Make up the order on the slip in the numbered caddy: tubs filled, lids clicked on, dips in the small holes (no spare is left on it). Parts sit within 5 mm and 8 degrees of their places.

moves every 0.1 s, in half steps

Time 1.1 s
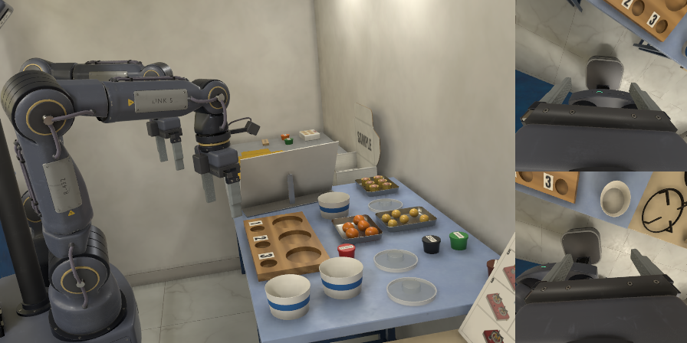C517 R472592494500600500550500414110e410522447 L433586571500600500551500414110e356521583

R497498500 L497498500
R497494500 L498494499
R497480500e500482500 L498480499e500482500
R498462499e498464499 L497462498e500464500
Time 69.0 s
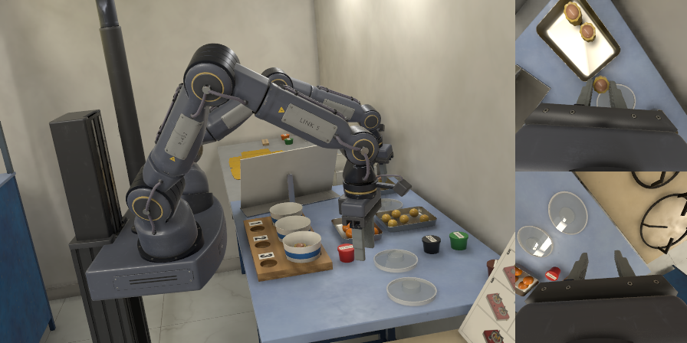C517 R542623488500600500450501413049e476522484 L584639644515597518578499437029e507548623

L430490408499520502500
L430490406499520502500
L430490408499520502500
L430490406499520502500
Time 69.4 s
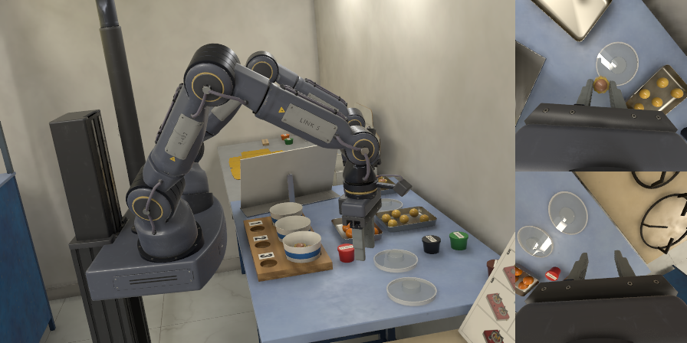C517 R543623489500600500450501413049e476522484 L570638624517597516568500426029e498534614

L429490407499520502500
L432490410499520502500
L430488406499520502500
L432488410499520502500
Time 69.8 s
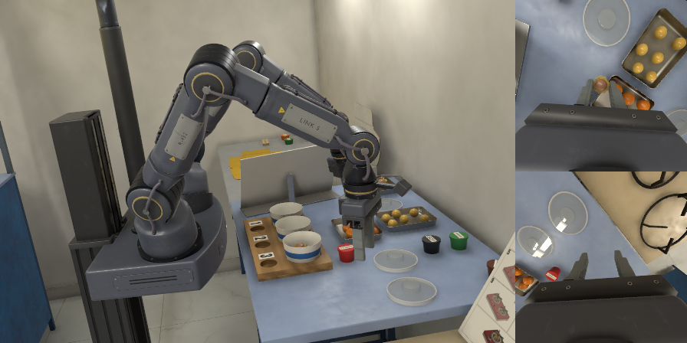C517 R543623488500600500450501413049e476522484 L556635605519597512557500418029e489525606

L432490410500520500500
L432490410500520500500
L430490408500520500500
L429488407500520500500
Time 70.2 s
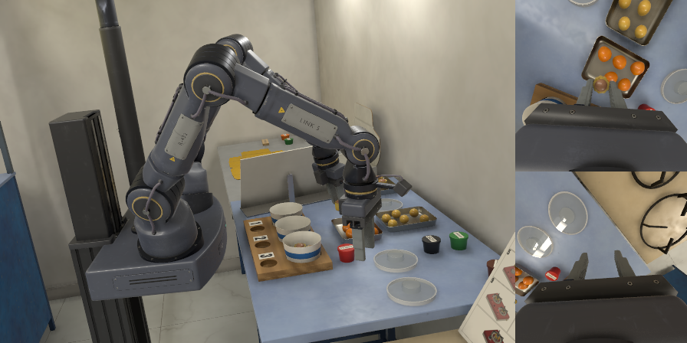C517 R543623488500600500450501413049e476522484 L543634586520597510544500410029e480520598

L429490407500520500500
L432490410500520500500
L434490411500520500500
L432488410500520500500
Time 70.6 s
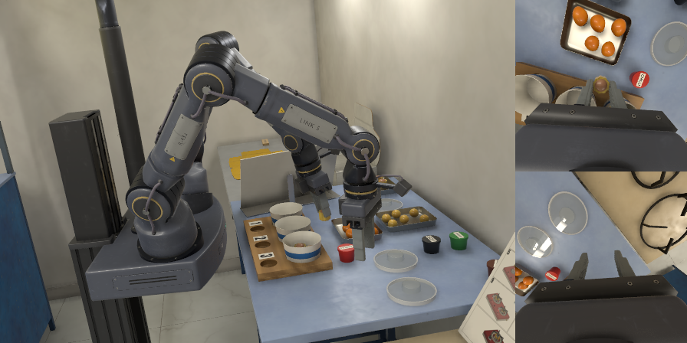C517 R543623488500600500450501413049e476522484 L529632567522597507531500405029e471517589

L430488408498520499500
L431490411500520497500
L445492429501516498500
L458494445500512500500
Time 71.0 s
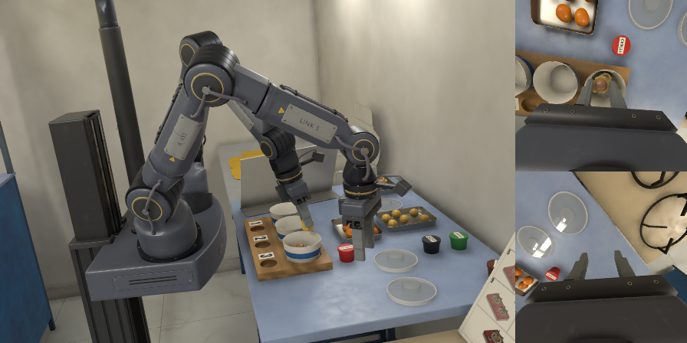C517 R542623488500600500450501413049e476522484 L517630550524597505519500402029e461516582

L478494469
hold
hold
L498500503
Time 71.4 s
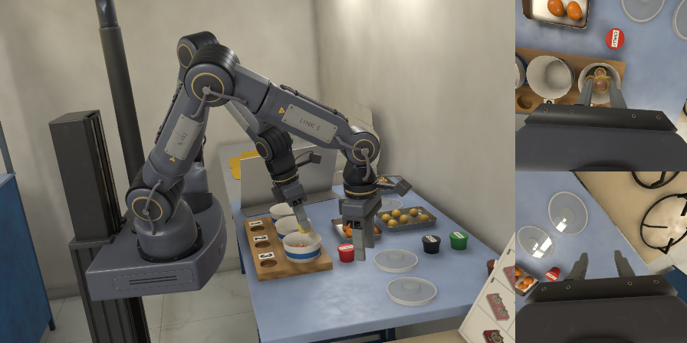C517 R543623488500600500450501413049e476522484 L515630548524597504518500402029e460516581

L495502504
L480510500
L464522499500502500500
L458532497
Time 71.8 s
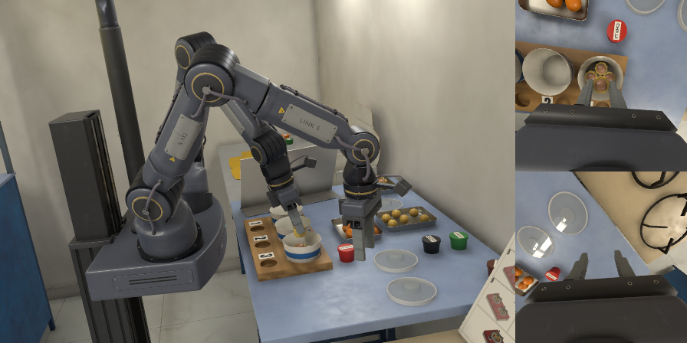C517 R543623488500600500450501413049e476522484 L511633547524597504517500401029e459516579

L464538499
L478544499
L490548500
L497542500500500500500
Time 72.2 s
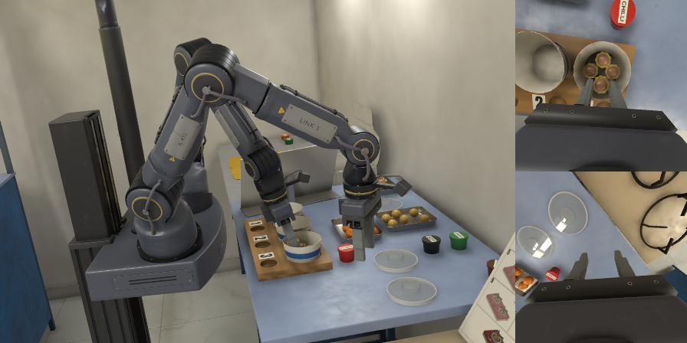C517 R543623488500600500450501413049e476522484 L507642547524597504517500401029e458520573

L499534502500500500506
L499520502
hold
hold
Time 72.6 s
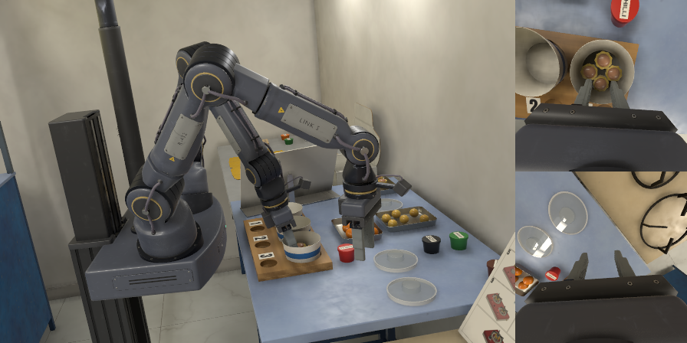C517 R542623488500600500450501413049e476522484 L507645547524597504517500401034e460522570

R499498502 L498504503
hold
hold
L503472507500498500500
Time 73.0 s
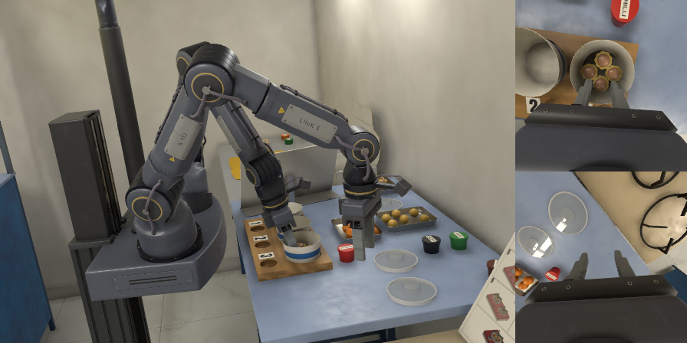C517 R543623488500600500450501413049e476522484 L507645547524597504517500401035e460522570

L510444514499494502500
L531434532495484504500
L551450549493474507506
L567472560493468510500
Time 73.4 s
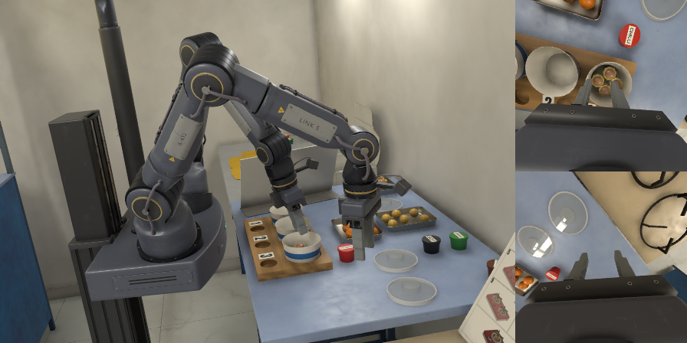C517 R543623488500600500450501413049e476522484 L515634554520598503530497405035e462517581

L571492563492466511500
L569508564492466511500
L569514564493466510500
L569518564495466511500
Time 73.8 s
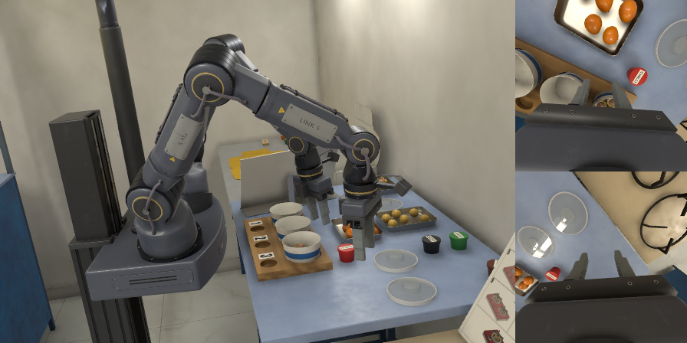C517 R543623488500600500450501413049e476522484 L528635565512599502549496413041e474519589

L569518564495466511500
L569520564495464511500
L565518561496466509500
L556514552499472509500
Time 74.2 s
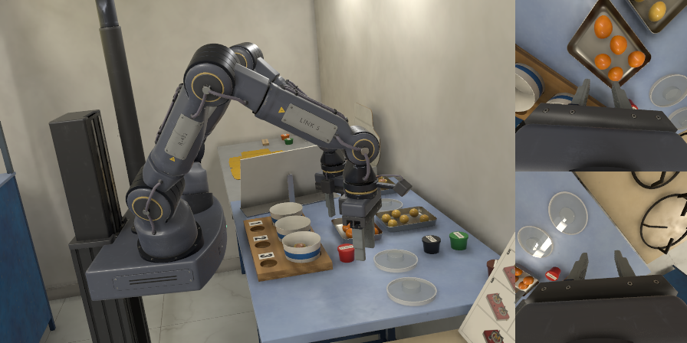C517 R543623488500600500450501413049e476522484 L544640579502600501571499430041e487526595

L543510543498478506500
L524506525498488503500
hold
hold
